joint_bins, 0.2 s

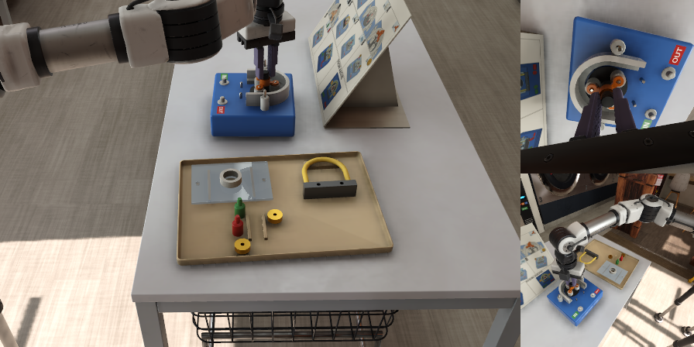R joints 6 95 -100 71 -81 83 -38, 787 302 116, -1 0 -100, -98 -21 1, 17. Torso joints 594. Base. Camera 534 -769 750, 17 75 -64, 98 -22 0

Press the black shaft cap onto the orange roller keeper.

128 128 128 129 128 127 128 74 128 128 128 128
